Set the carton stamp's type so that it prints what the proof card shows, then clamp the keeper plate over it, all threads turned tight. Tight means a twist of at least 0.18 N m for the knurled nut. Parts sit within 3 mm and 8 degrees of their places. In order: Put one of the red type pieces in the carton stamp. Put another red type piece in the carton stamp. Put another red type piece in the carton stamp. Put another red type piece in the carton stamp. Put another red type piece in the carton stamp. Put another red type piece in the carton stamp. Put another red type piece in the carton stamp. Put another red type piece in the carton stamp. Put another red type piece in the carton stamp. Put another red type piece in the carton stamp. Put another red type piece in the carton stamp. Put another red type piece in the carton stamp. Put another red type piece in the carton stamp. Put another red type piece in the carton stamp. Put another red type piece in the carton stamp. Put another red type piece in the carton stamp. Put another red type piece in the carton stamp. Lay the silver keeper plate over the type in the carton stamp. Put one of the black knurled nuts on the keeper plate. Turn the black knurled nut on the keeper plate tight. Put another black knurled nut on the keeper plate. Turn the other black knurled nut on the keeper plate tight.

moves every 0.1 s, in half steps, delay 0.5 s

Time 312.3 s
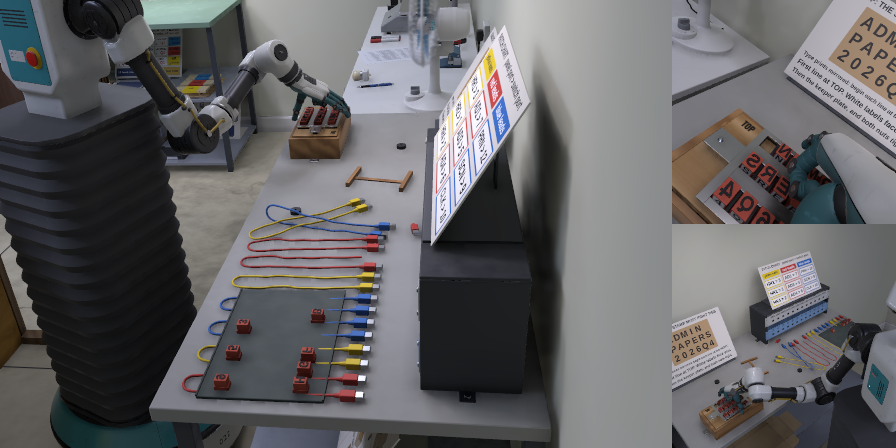C528 R477663708498598518600501507087t514486622i520542563m505634617r485631610l462623585e405645640

R497450500
R497436500
R497442500
R497462500
hold
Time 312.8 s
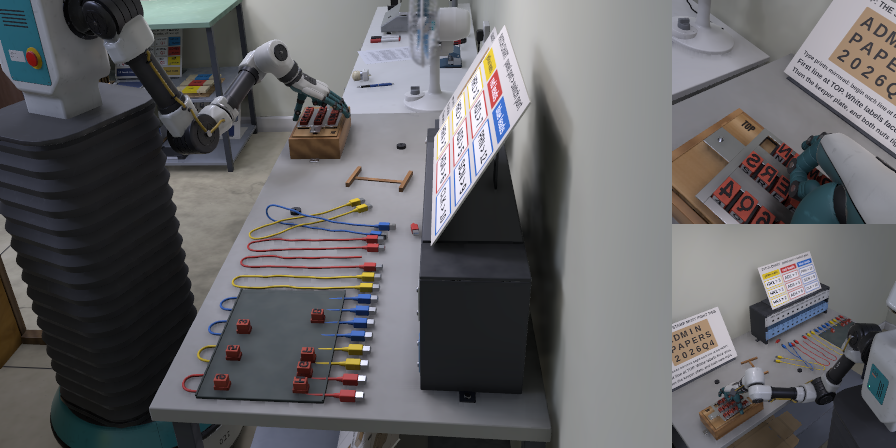C528 R477663708498598518600501507085t515488623i520542563m504633618r485630610l462623585e405645640

R497494500
hold
hold
Ri500497504m500499501
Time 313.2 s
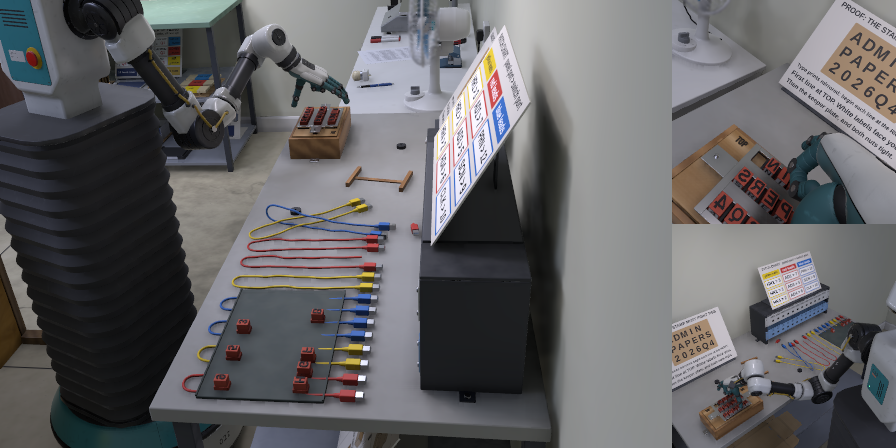C528 R477651708498598519600501507085t515488623i520542563m504633618r485630610l462623585e408643643

Ri500494526m499477508r500491505l500499501
Ri500513552m499440502r501453510l504480515
Ri499552555m501421472r504418485l513438514
Ri496566531m503440451r505427454l516421483
Rt501500500i496549506m502473458r505462452l511443459
Ri496521497m501494481
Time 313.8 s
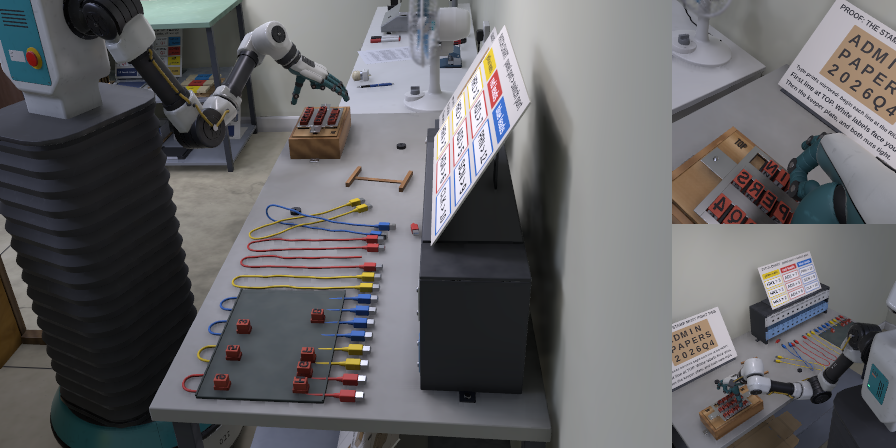C528 R477651708498598518600501507083t515488623i520540567m504632619r485629611l462623585e408643643

Ri498506498m500499494r500499493l501499486
Rr500500495l501500495
Rr500501496
Rr500501497
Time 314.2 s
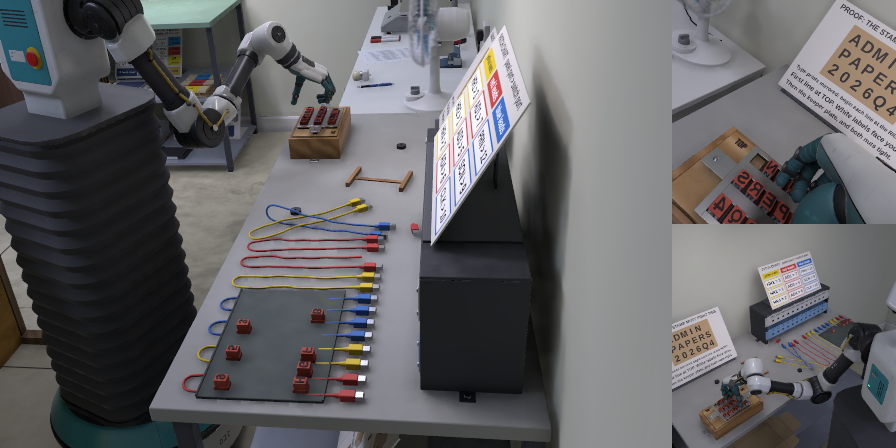C528 R477651708498598518600501507067t514488623i518593627m506546586r490542584l477547587e408643643

Ri500503499
hold
hold
hold
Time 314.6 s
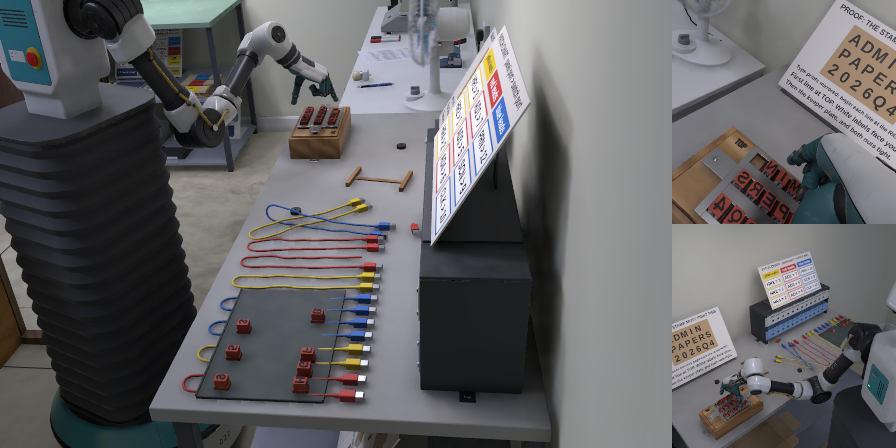C528 R477651708498598518600501507070t515488623i515603625m506544574r490539568l479539561e408643643

hold
hold
hold
hold
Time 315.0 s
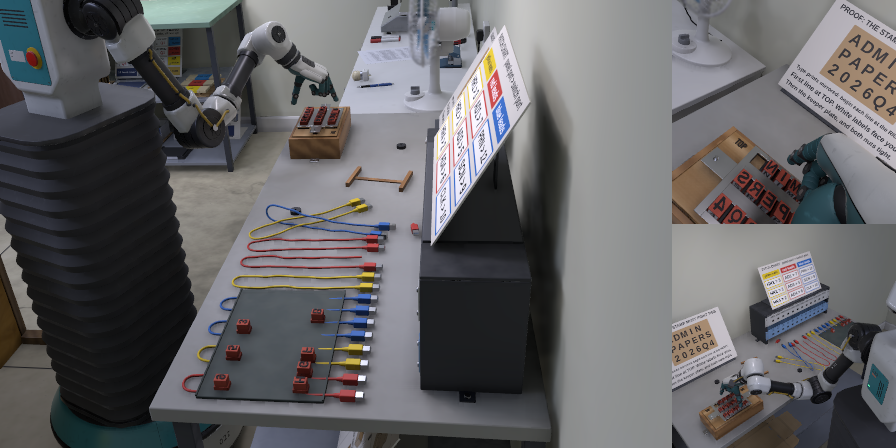C528 R477651708498598518600501507071t515488623i515605624m506544574r490540566l479539560e408643643

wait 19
R509496489500498500500t500506501i500497501
R525496479497494500500t500517501i500488501
R552496460493488499500i500488501
R573496444491484498500t500513500i500489500
R586496432490482497500t500514500i500489500
R592496425490480497500t500515500i500488500
R594494425488478495500t500512500i500489500
R593494427488480495500t500503500i500489500
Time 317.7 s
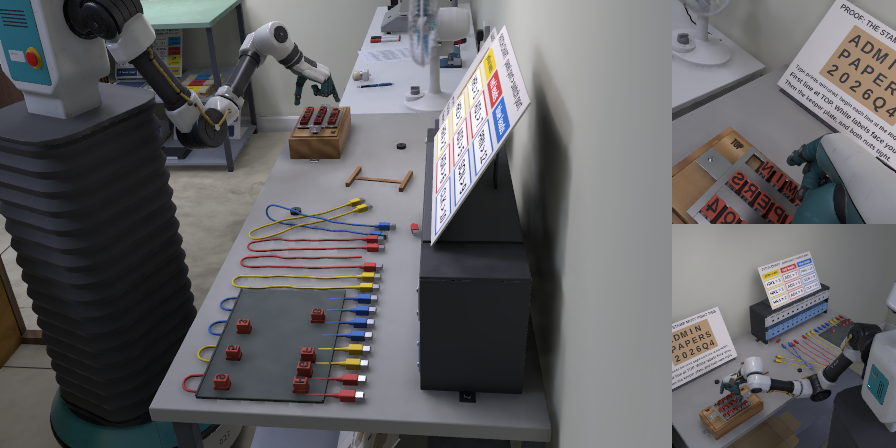C528 R479651706497598518600501508061t516495624i515599626m506544574r490540566l479539560e411642641

R590494430490480497500t500501500i500495500
R583496436491482495500t500501500i500496500
R561496452494488495500t500499500i500499500
R537496468495492496500t500506499i500491498m500500499r500500499l500500499
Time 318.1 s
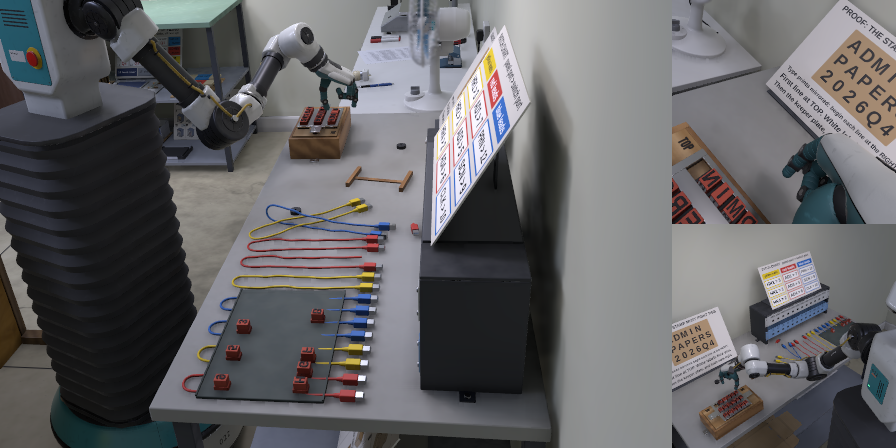C528 R499651691497600509597501523031t515517624i515581626m506544574r490540566l479539560e431630619

R514494486t500502500i500499500m501500500l500500499
Rt500508499i500493499m500500499r500500499
R497496500t500499501i500503501m500500501r500500501l500500501
Rr500500501
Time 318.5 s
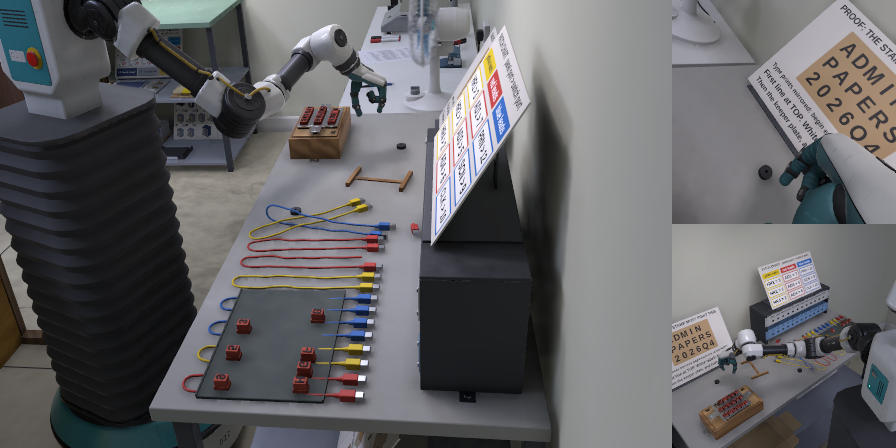C528 R517651677499600501593501536024t515519624i515574626m506544574r490540566l479539560e440619609

hold
hold
hold
B507498500
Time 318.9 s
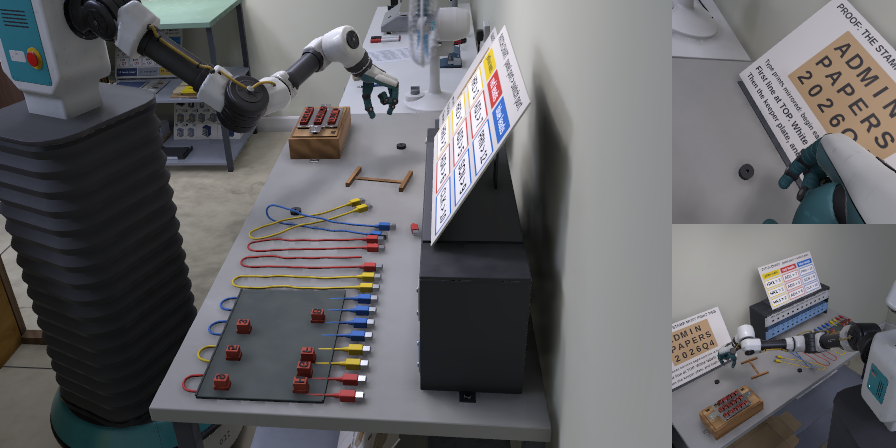C528 R520651674500600500592500538016t516525624i515569625m506543573r490540566l479539559e441617608

B518495500
B527492499
B532490499
R505502507 B532490500
B524492500
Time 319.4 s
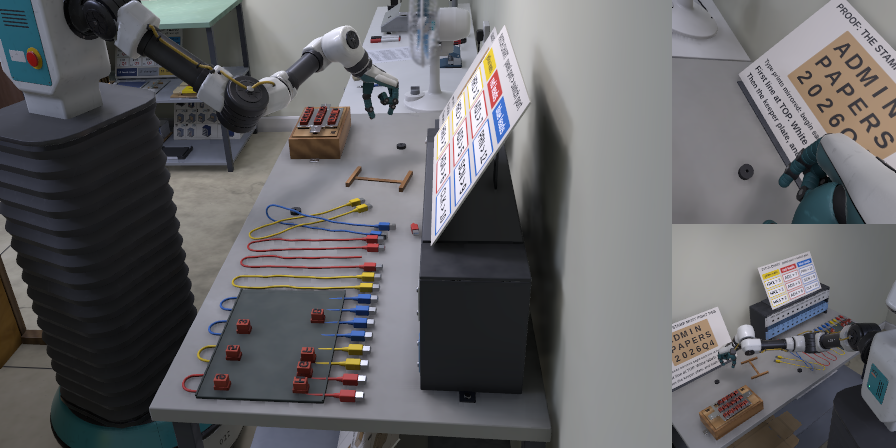C528 R520651674500600500593500538021t515522625i516572626m506543574r490540566l479539560e442617609

B513496500
hold
hold
hold
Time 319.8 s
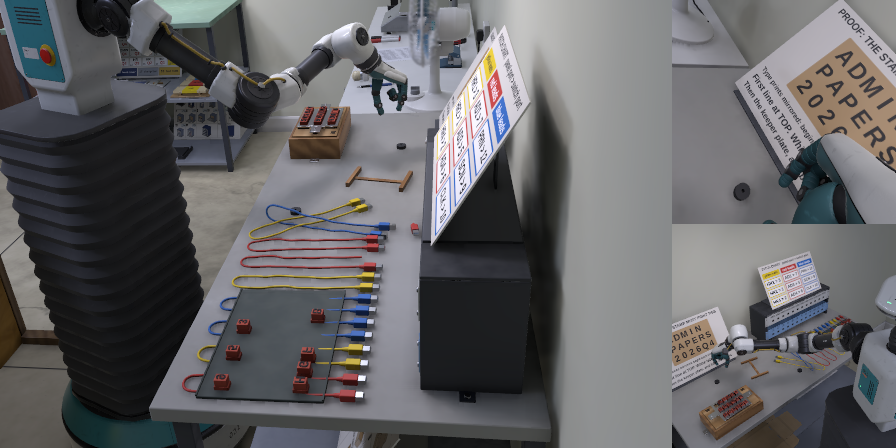C528 R528651681500600500593500538021t515522625i516572626m506543574r490540566l479539560e449617616

hold
hold
hold
hold
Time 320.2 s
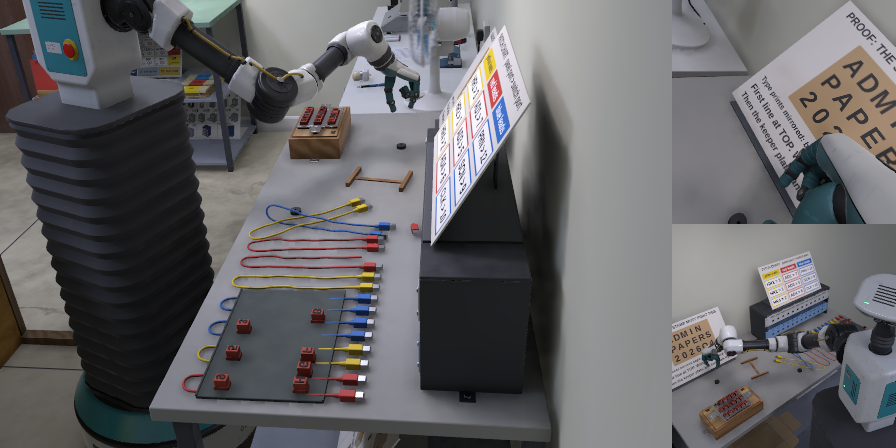C528 R534651686500600500593500538021t515522625i516572626m506543574r490540566l479539560e455616619

hold
R494520498
R496552499
R496586499
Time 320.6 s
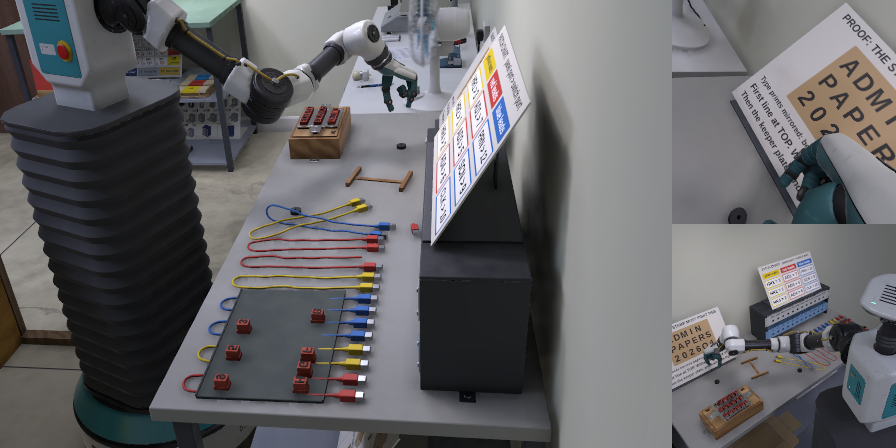C528 R533651686500600500593500538021t515522625i516572626m506543574r490540566l479539560e454617620

R498602499
R497590497
R497564500
R497538500
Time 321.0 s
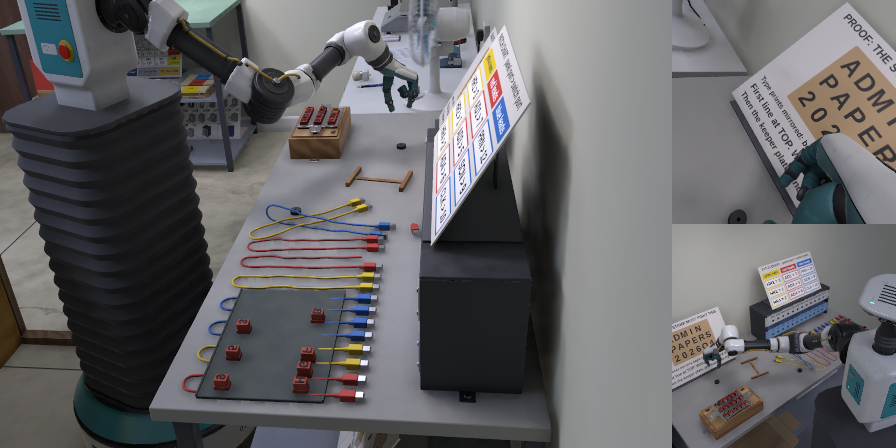C528 R533654685500600500593500538021t515522625i516572626m506543574r490540566l479539560e453620621

R497524500
R497510500
hold
hold
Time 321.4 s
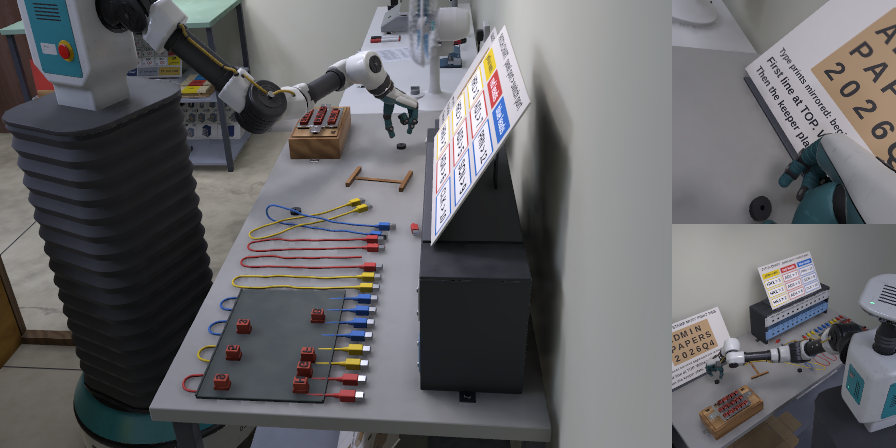C528 R533671685499600500593501538021t515521625i516572626m506543574r490540566l479539560e448625625

Rt500507500i500494500
hold
Rt500507500i500494500
Rt500506500i500494500
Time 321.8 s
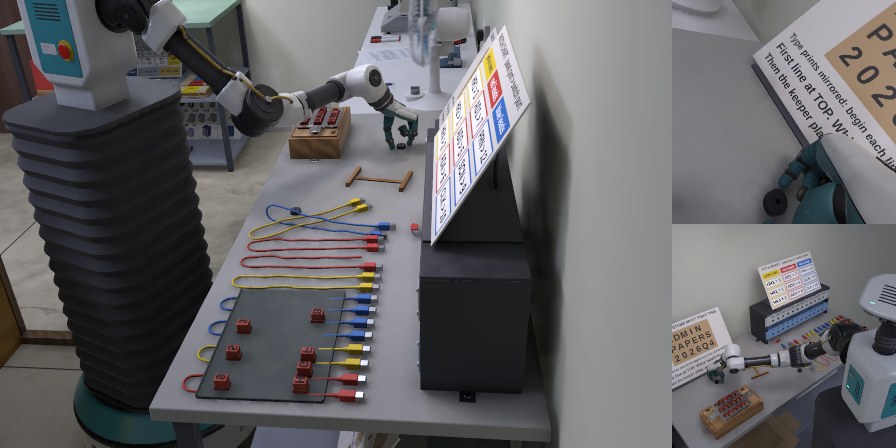C528 R533678685500600500593500538021t515521625i516572626m506543574r490540566l479539560e446628627

Rt500505500i500494500
Rt500503499i500496499r500500499l500500499
Rt500507497i501492497m500500497r500500497l500500498
Rt500508497l501500497
Rt501510498i501491498m500500497r500500497
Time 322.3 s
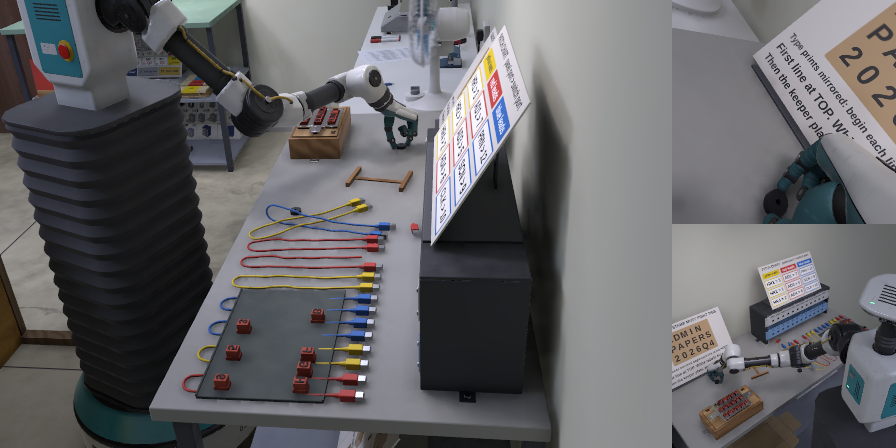C528 R533678685500600500593500538012t515528625i516567626m506543574r490540566l479539560e446628627

Rm500500497r500500497l501501497
Rt501509498m500500497r500500497
hold
Rm500500497r500500497l500500498
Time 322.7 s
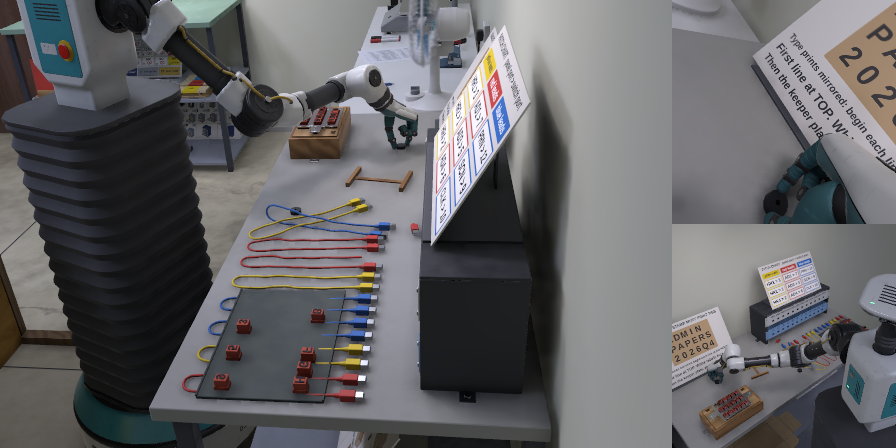C528 R533678685500600500593500538010t515529625i516564625m506544573r490540565l478539559e446628627

hold
Rm500500497r500501498l500501498
hold
R497492500
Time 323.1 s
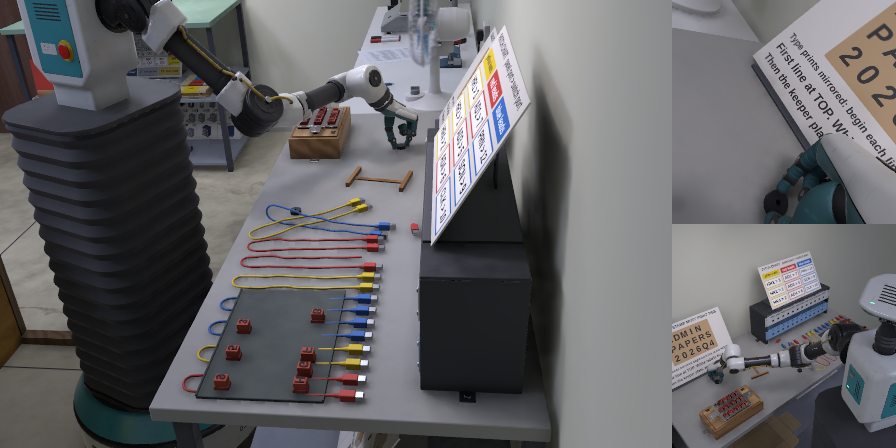C528 R533678685500600500593500538009t515530625i515564626m506544570r490540561l479540555e446628627

R497484500m500501499r499501499
R498468499
R498448499
R497420500
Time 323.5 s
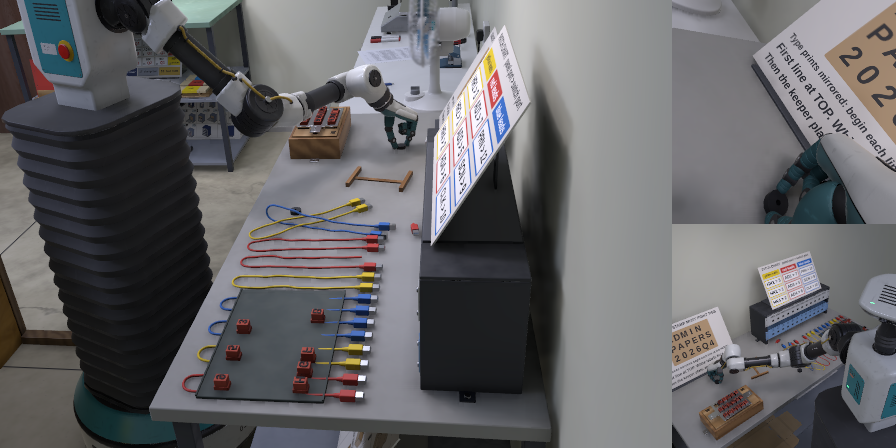C528 R533678685500600500593500538009t515530625i515564626m507544566r490541558l479541553e446628627

R497390500
R492388504500494500500
R481414513500480500500
R463452529500460500500
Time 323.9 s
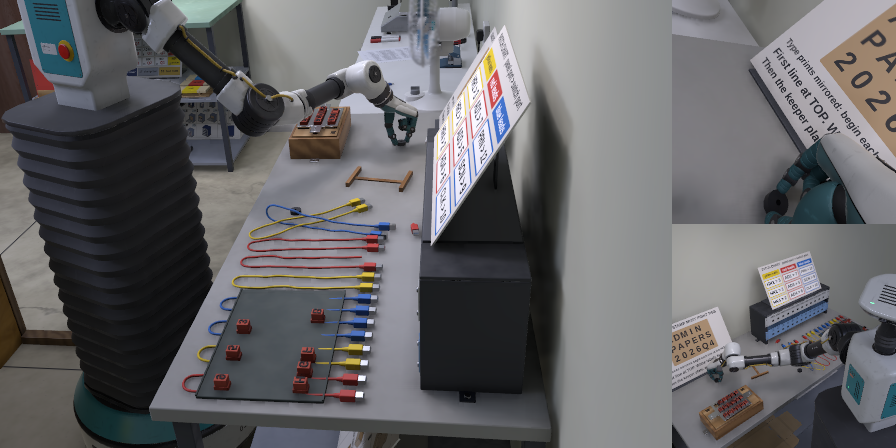C528 R533674685500600500593500538010t515530625i515565626m507545565r490541558l479541553e447627626

R444476547500438500500
R430490561500422500500
R423496566500414500500
R421498569502410501500
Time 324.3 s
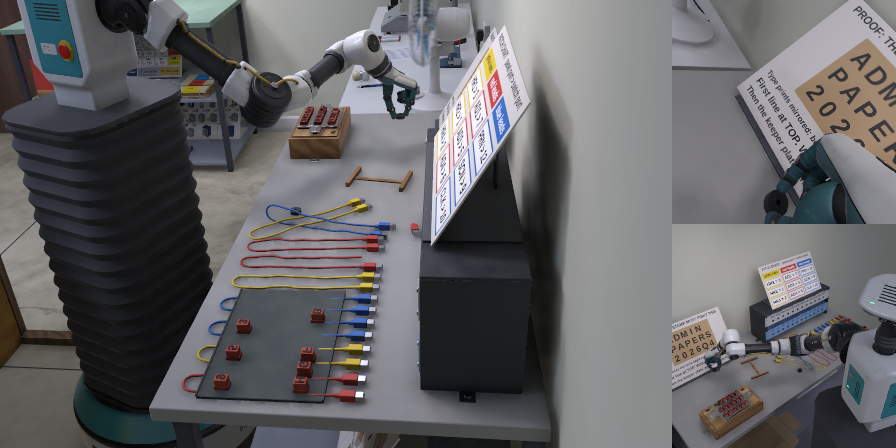C528 R533654686500600500591499541010t515530625i515565626m507545565r490541558l479541553e452619620

R421498569502408501500
R422498571502410501500
R422496571500410500500
R421496572500410500500
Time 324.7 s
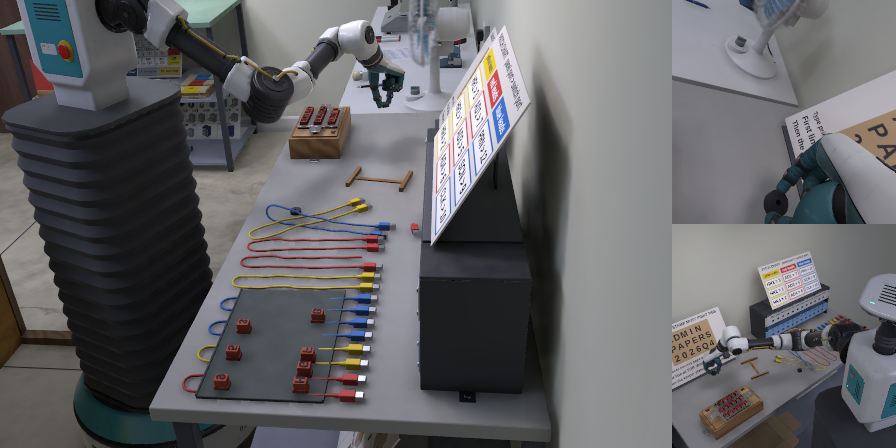C528 R521650696501600500565500576010t515530625i515565626m507545565r490541558l479541553e454615616

R421496569500410500500
R421496569500410503500
R423496566499412502500
R435496555500426500500
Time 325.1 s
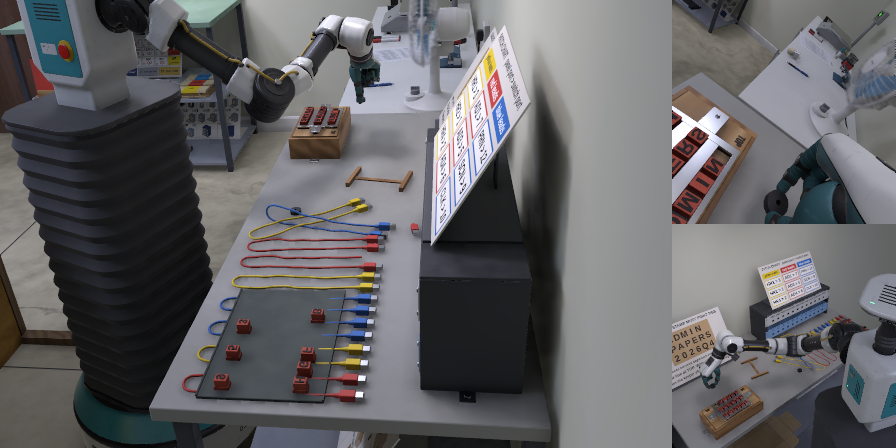C528 R506651709500600500507500600010t515530625i515565626m507545565r490541558l479541553e454619625

R452496538500448500500
R473494519500470500500t502509498r500501499
R488494505
hold
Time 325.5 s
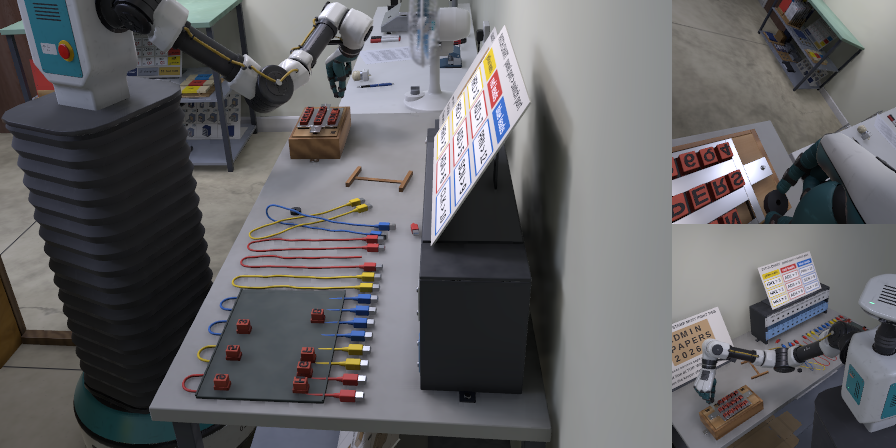C528 R489651725500600500441500581010t515530625i515565626m507545565r490541558l479541553e450622655

hold
hold
R497516500
R498532499
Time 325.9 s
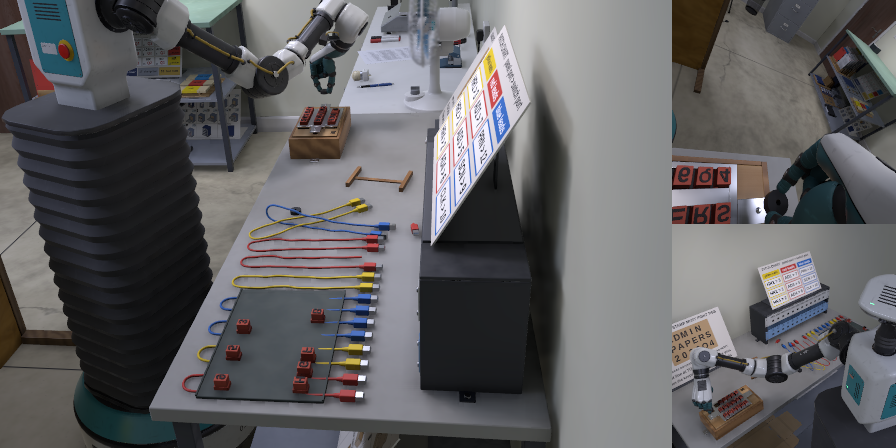C528 R483650731500600500422500563010t515530625i515565626m507545565r490542557l479541553e447620666

R498536496
R500524497
hold
R496502499
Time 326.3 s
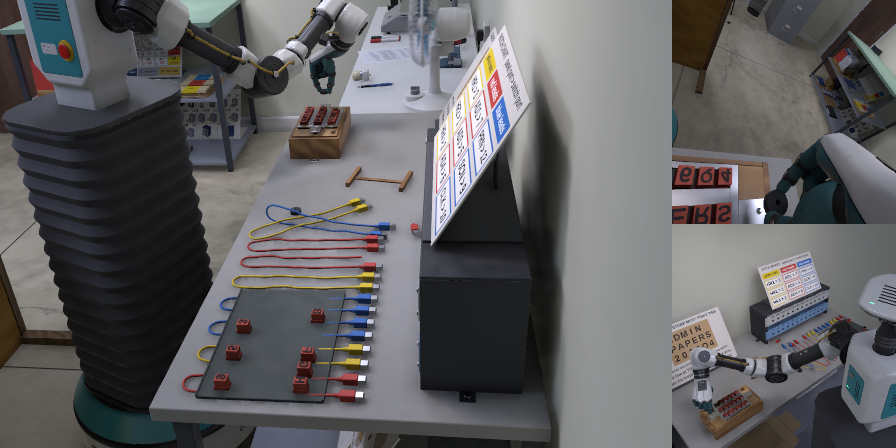C528 R483651731500600500422500563010t516530625i515565626m507545565r490542557l479541553e447621666

R496496499
hold
hold
hold
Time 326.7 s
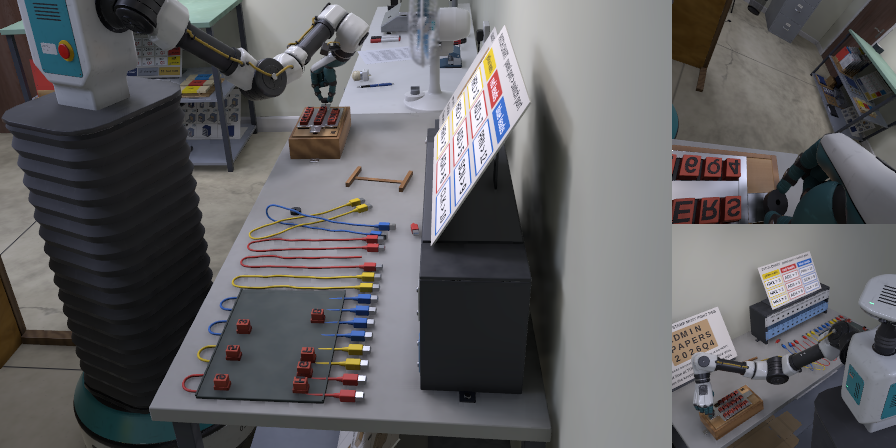C528 R483658730499600500423500563010t516530625i515565626m507545565r490542557l479541553e446622666

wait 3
R498498499
R500500500
R500502500
R497502500
R496502499
Rt500509498
